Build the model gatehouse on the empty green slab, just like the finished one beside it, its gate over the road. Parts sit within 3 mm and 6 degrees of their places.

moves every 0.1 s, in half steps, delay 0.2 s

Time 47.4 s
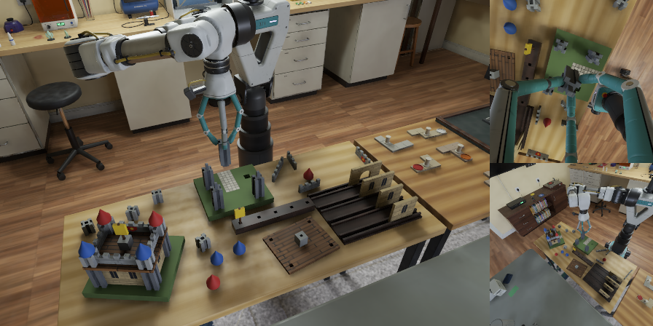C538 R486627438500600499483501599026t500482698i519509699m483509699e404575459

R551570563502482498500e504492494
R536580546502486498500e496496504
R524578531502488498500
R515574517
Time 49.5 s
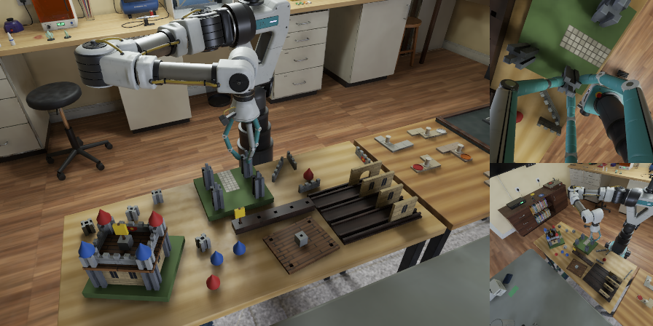C538 R498654455499600501468499595026t500482698i519510699m483509699e412577452

R504508500
R502512500
R502512498
R502512498
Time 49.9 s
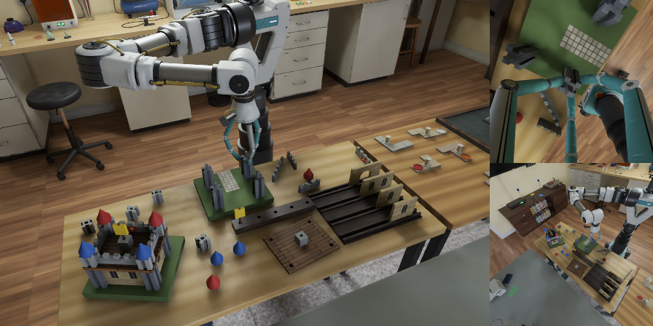C538 R498655455500600501468499595026t500482698i518510699m483509699e412577452

hold
R504506498
hold
hold
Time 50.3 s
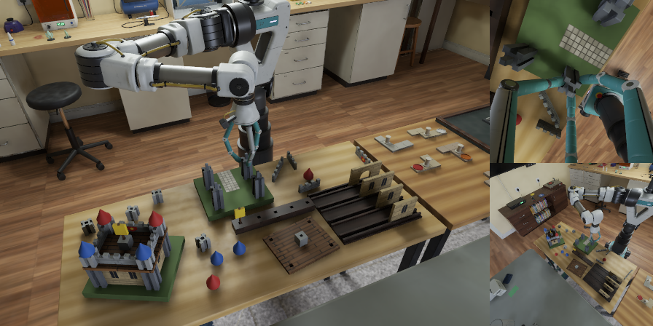C538 R498657455500600501468499595026t500483698i518510699m483509699e412578452

R502504498t500504499i490497497m511496497
Rt500501500i498499500m503499500
Rt500499500i501500500m499500500
Rt500498500i501501500m499501500
Rt500498500i501501500m498501500
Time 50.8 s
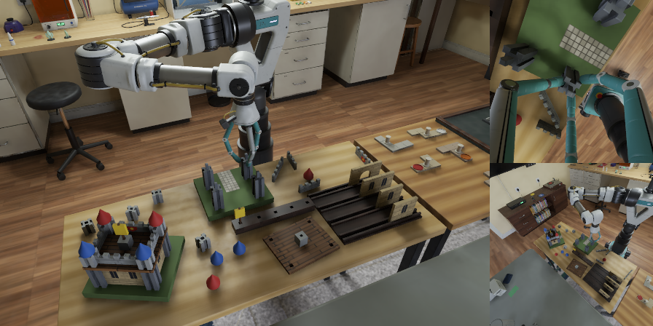C538 R498657455500600501468499595028t500482698i519511699m482510700e412578452

Rt500497500i502502500m498502500
Rt500495500i503502500m497502500
Rt500495501i502501500
hold
Rt500497501i499500500
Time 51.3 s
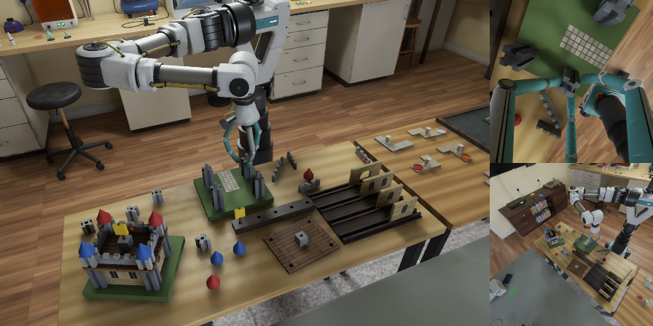C538 R498657455500600501468499595034t500479698i522513699m479512700e412578452

R502498500t500498500
R502486500
R504468498
R504450498t500500499
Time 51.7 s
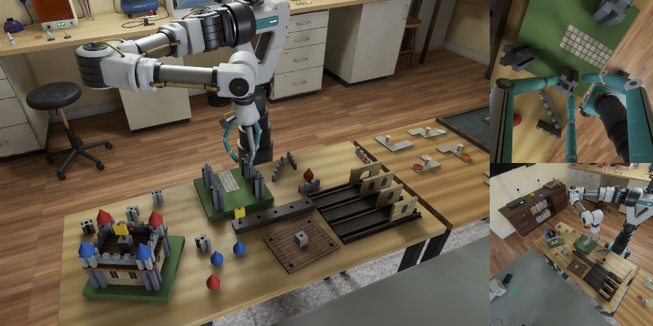C538 R498657455500600501468499595038t500475699i522513699m478512700e412578452

R512440497t500501500
R532438492e514472493
R561448487t500502500e539466474
R593468479
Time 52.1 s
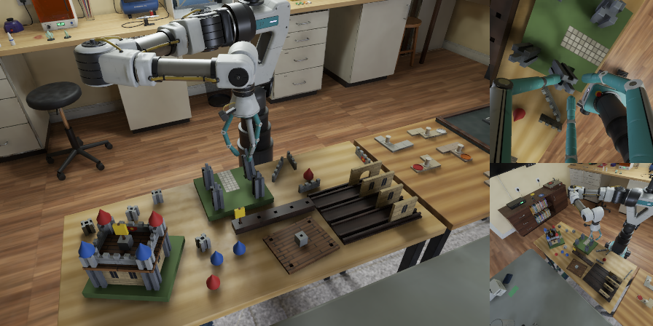C538 R498649455500600501468499595038t500475698i522513699m478512700e412576452

R615486476
R626498473500498500500t500501500
R630502473
R630502473t500501500e606482462
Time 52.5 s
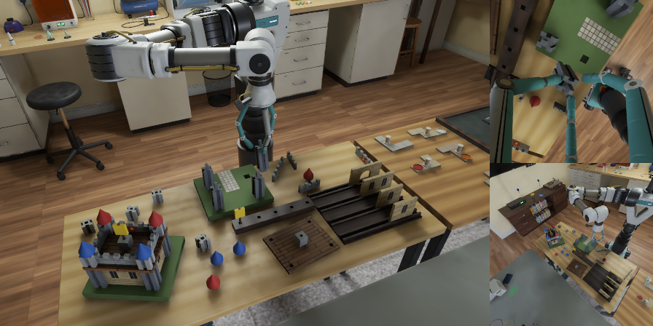C538 R511642452499600501468499595037t500476698i522513699m478512700e426570444

R630502473e608482470
R630502473e603480477
R630500473498498498500e605486484
R630502475e605494488
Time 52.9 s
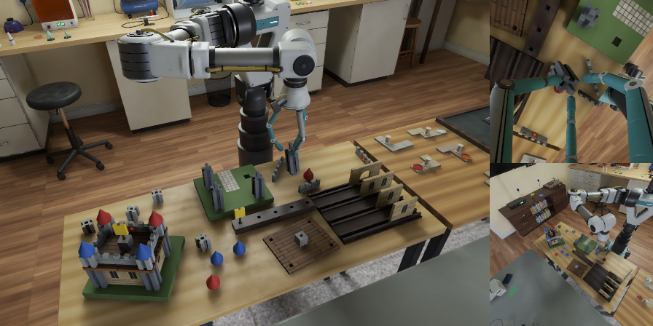C538 R533642447499600501467499594037t500477698i522513699m478512700e448568435

R630504473e604494494
R630504473
R628502473
R628502475
